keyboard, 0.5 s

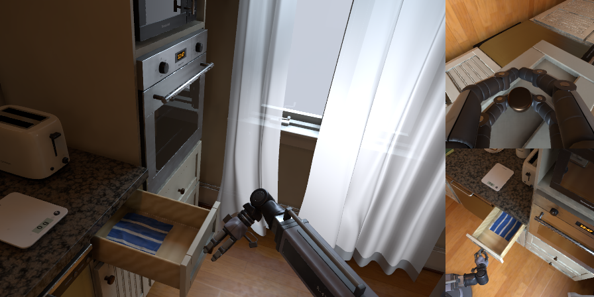R 34 880 775, -66 62 -42, -23 -70 -68, 0, tips 18 -7 146, 18 6 146, -18 9 147, -18 -9 147. Camera 1649, 4 52 86, 100 -8 0

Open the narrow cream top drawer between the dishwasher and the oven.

> d6 s2 z2 thumb 0 -9 1 index 0 9 1 middle 0 8 2 ring 0 -7 1
